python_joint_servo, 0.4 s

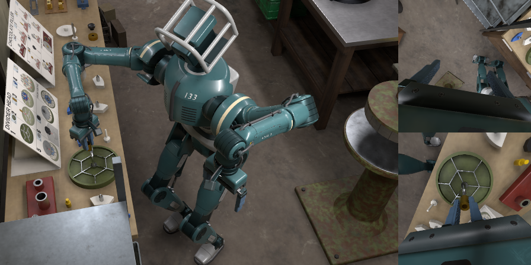R joints 92 49 -89 113 -88 91 -42, 416 -187 144, 0 0 -100, 96 29 0, 21. L joints 2 134 9 89 135 -100 6, 354 434 414, 0 0 -100, 0 -100 0, 110. Torso joints 383. Base. Camera 929 871 1426, -50 -47 -73, -72 69 4
right.servo_j([1.602, 0.850, -1.561, 1.974, -1.537, 1.596, -0.740])
right.gripper.move(0.021)
left.servo_j([0.043, 2.343, 0.161, 1.549, 2.352, -1.743, 0.098])
left.gripper.move(0.110)
torso.move(0.383)
base.move(0.000, 0.000, 0.000)

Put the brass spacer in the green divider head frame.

right.servo_j([1.603, 0.828, -1.572, 1.976, -1.539, 1.586, -0.716])
right.gripper.move(0.000)
left.servo_j([0.042, 2.345, 0.163, 1.544, 2.354, -1.747, 0.096])
torso.move(0.381)
